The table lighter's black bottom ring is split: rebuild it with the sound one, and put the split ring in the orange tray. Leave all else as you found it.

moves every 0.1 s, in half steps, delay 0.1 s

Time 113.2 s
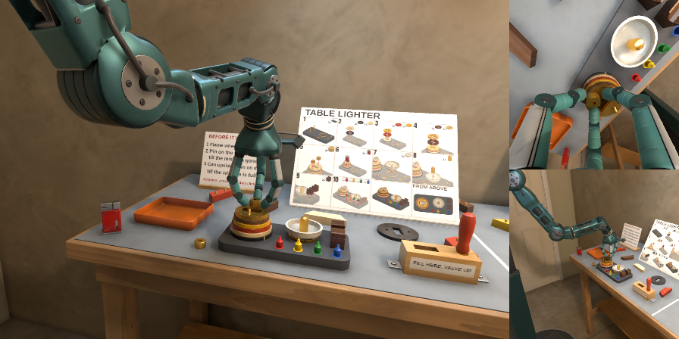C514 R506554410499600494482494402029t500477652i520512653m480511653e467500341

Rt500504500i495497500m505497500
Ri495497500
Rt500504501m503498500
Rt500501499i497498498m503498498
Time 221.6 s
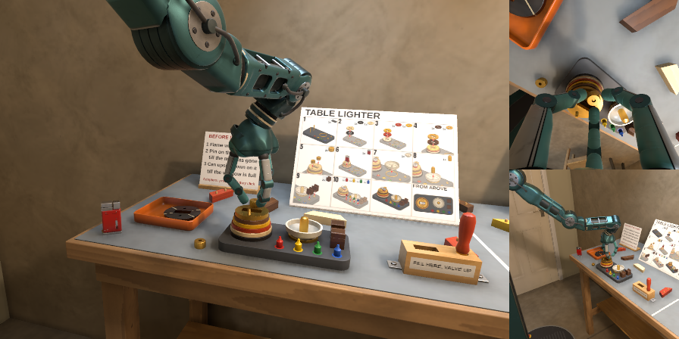C514 R506553410507600502599493514028t500478652i519511652m481511652e482479361

R498500500498380498500
R498500500498380498500
R498498502498382500500
R500498500498382500500
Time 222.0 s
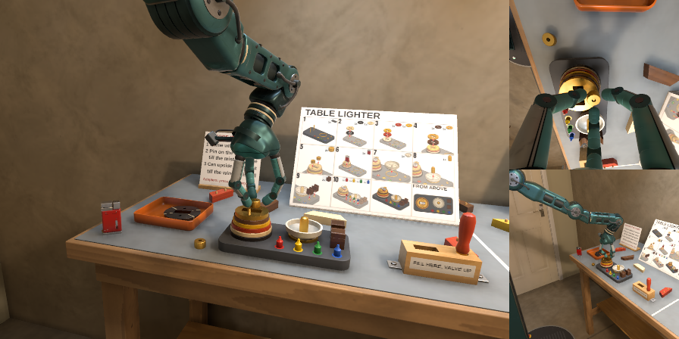C514 R506553410504600506555493583028t500478652i519511652m481511652e480471369

R500500500498382498500
R500502500498382498500
R500502500500382498500
R500502500500380498500
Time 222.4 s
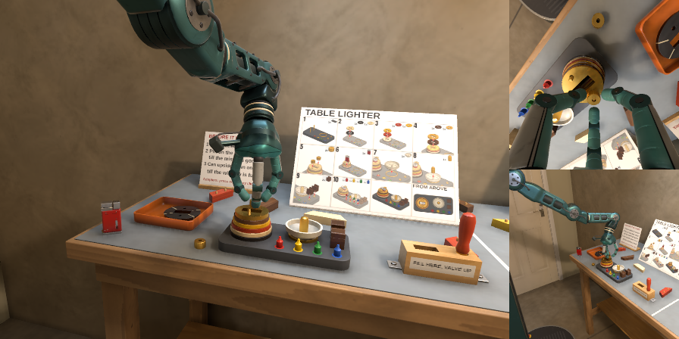C514 R506553411499600507476493597028t500478652i519511652m481511652e472480366

R498504500498380498500
R500504500498382498500
R500504500500390500500
R500502498500428500500
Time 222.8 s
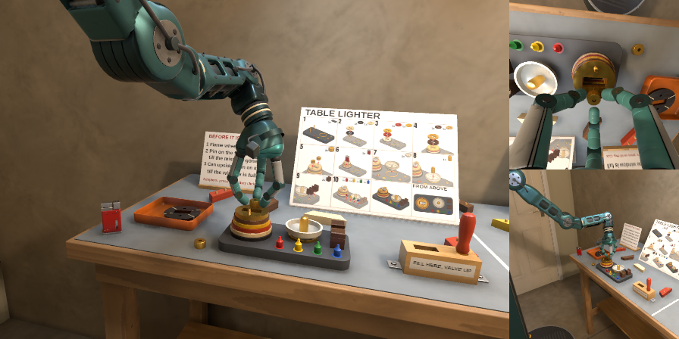C514 R506554410495600503412494547028t500478652i519511652m481511652e465491356

hold
hold
hold
R500502502500500500500
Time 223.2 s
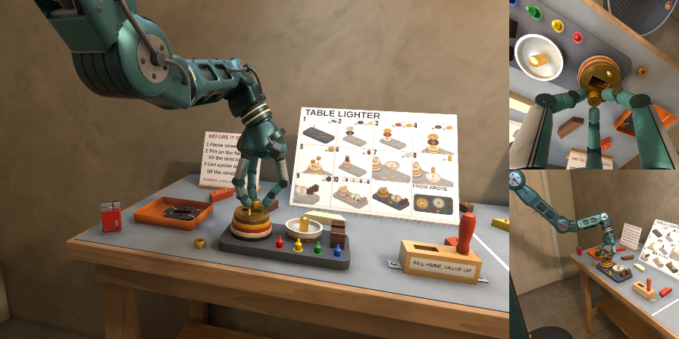C514 R506554410494600502404494527028t500478652i519511652m481511652e465493354

hold
R500500500t500504500i497498500m503498500
hold
Rt500504500i497498500m503498500
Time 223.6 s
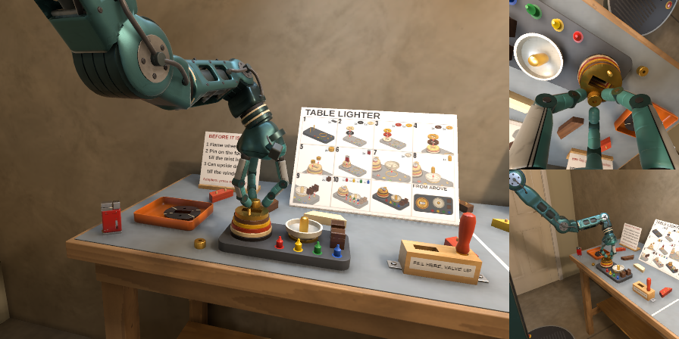C514 R506554410494600502404494527025t500480652i518510652m482510652e465493355

Rt500499500i499500500m500500501
Rt500503499i495497498m504497498
Rt500506497i492495496m508495496
R500500500500526500500t500507497i491495495m509495495
R498500500502570500500t500506497i491495495
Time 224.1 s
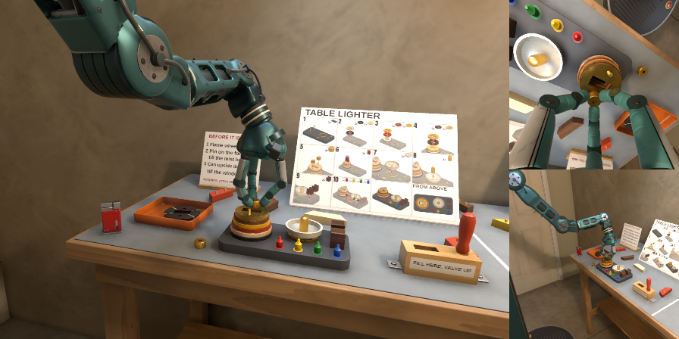C514 R506554410494600502406494532018t500483651i515509651m485509651e465492355

R498500500502604500500m508495496
R498500500502618500500t500507498i491495496m509495496
R498498500500620500500t500508497i490494495m510494495
R498498500500620502500t500509496i488493494m511493494
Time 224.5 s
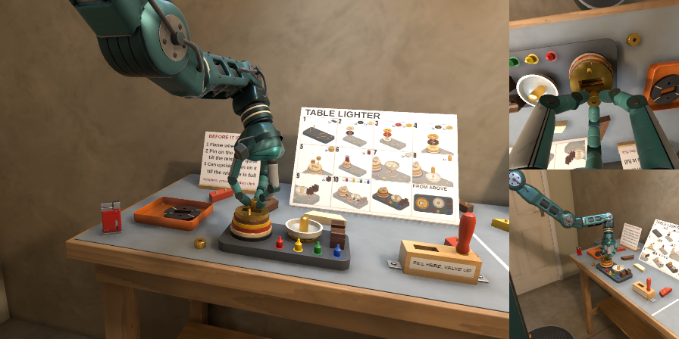C514 R506554410498600507446493584017t500483651i515509651m486508651e469486362

R500498502502620502500t500510495m512493493
R500498502502620502500
R500498502502620502500
R500498502502620502500
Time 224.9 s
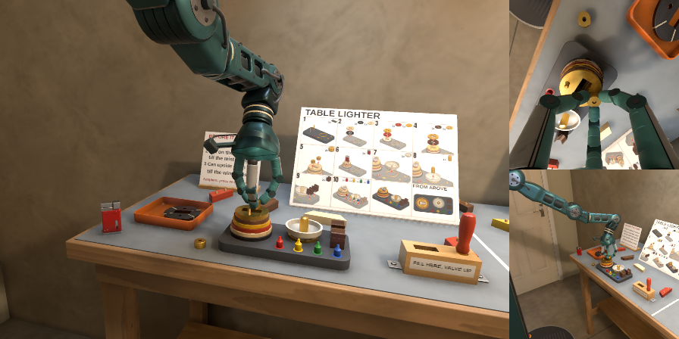C514 R506554410504600507537492593017t500484651i515508651m486508651e479472369

R500498502502620502500
R500498502502620502500
R500498502502620502500
R502498502502620502500
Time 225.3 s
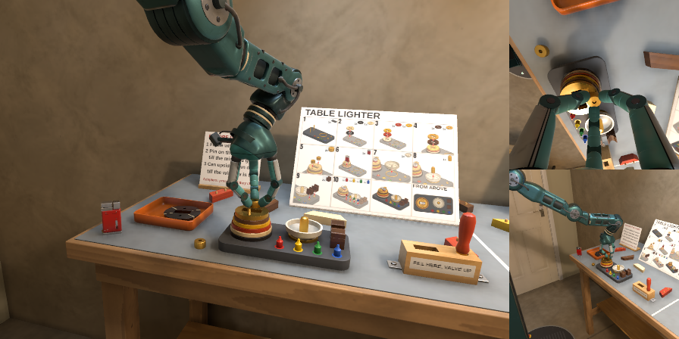C514 R506554410507600502594492534017t500484651i515508651m486508651e481478363

R502498502502620502500
R502498502502620502500
R502498502502620502500
R502498502500620500500
